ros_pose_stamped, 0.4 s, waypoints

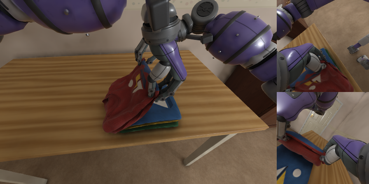R 559 -68 169, 0 41 -91, 0 91 41, 5, tips 14 41 122, 16 62 125, 4 60 125, -12 55 122. L 398 -69 170, 0 41 -91, 0 91 41, 2, tips 15 -42 122, 26 -58 124, 4 -61 125, -13 -56 122. Base. Head -6 45. Camera 207 -9 376, 70 -7 -71, -11 -99 0
right_pose: {position: {x: 0.5589, y: -0.0676, z: 0.1691}, orientation: {x: 0.003, y: -0.978, z: -0.210, w: 0.002}}
right_gripper: {position: 0.0046}
right_thumb: {thumb_x: 0.0145, thumb_y: 0.0414, thumb_z: 0.1223}
right_index: {index_x: 0.0160, index_y: 0.0618, index_z: 0.1250}
right_middle: {middle_x: 0.0036, middle_y: 0.0603, middle_z: 0.1255}
right_ring: {ring_x: -0.0124, ring_y: 0.0551, ring_z: 0.1220}
left_pose: {position: {x: 0.3985, y: -0.0688, z: 0.1699}, orientation: {x: 0.002, y: -0.978, z: -0.210, w: 0.002}}
left_gripper: {position: 0.0023}
left_thumb: {thumb_x: 0.0150, thumb_y: -0.0421, thumb_z: 0.1219}
left_index: {index_x: 0.0255, index_y: -0.0577, index_z: 0.1243}
left_middle: {middle_x: 0.0041, middle_y: -0.0611, middle_z: 0.1252}
left_ring: {ring_x: -0.0131, ring_y: -0.0558, ring_z: 0.1217}
base: {forward: 0.0000, left: 0.0000, turn_left: 0.000}
head: {pan: -0.106, tilt: 0.786}

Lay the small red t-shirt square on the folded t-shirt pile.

right_pose: {position: {x: 0.5590, y: -0.1091, z: 0.1228}, orientation: {x: 0.005, y: -0.958, z: -0.285, w: 0.001}}
right_gripper: {position: 0.0000}
right_thumb: {thumb_x: 0.0208, thumb_y: 0.0764, thumb_z: 0.1015}
right_index: {index_x: 0.0201, index_y: 0.0371, index_z: 0.1145}
right_middle: {middle_x: 0.0046, middle_y: 0.0474, middle_z: 0.1197}
right_ring: {ring_x: -0.0124, ring_y: 0.0553, ring_z: 0.1218}
left_pose: {position: {x: 0.3985, y: -0.1107, z: 0.1237}, orientation: {x: 0.004, y: -0.958, z: -0.286, w: 0.000}}
left_gripper: {position: 0.0000}
left_thumb: {thumb_x: 0.0206, thumb_y: -0.0760, thumb_z: 0.1018}
left_index: {index_x: 0.0196, index_y: -0.0371, index_z: 0.1145}
left_middle: {middle_x: 0.0045, middle_y: -0.0477, middle_z: 0.1190}
left_ring: {ring_x: -0.0129, ring_y: -0.0543, ring_z: 0.1212}
base: {forward: 0.0000, left: 0.0002, turn_left: 0.000}
